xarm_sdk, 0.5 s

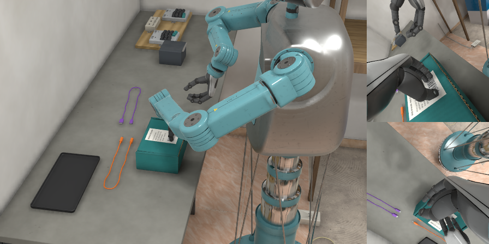R 362 -171 1002, 90 -14 -42, -42 6 -91, 18, tips 15 30 125, 22 64 126, 4 64 126. L 409 -21 909, 0 0 -100, 10 100 0, 30, tips 15 -24 125, 22 -69 126, 4 -69 126. Base. Camera 236 1610 2026, 7 -84 -54, -100 -9 1
right.set_servo_cartesian([361.8, -170.7, 1001.6, -115.1, -0.1, -98.6])
right.set_gripper_position(161)
right.move_thumb(14.6, 30.5, 124.8)
right.move_index(21.5, 63.6, 125.8)
right.move_middle(3.8, 63.8, 125.5)
left.set_servo_cartesian([409.2, -21.3, 909.0, 179.9, 0.0, 174.5])
left.set_gripper_position(268)
left.move_thumb(14.8, -23.9, 124.8)
left.move_index(21.5, -69.2, 125.9)
left.move_middle(4.3, -69.1, 125.7)
base.move(0.0, 0.0, 0.0)

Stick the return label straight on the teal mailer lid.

right.set_servo_cartesian([361.7, -170.9, 1001.3, -115.1, -0.1, -98.6])
right.set_gripper_position(157)
right.move_thumb(14.7, 30.6, 124.8)
right.move_index(21.3, 63.0, 125.5)
right.move_middle(3.8, 63.8, 125.7)
left.set_servo_cartesian([408.9, -21.7, 910.0, 179.9, -0.1, 174.5])
left.move_thumb(14.9, -24.4, 123.9)
left.move_index(21.2, -69.2, 125.3)
left.move_middle(4.3, -69.9, 124.9)
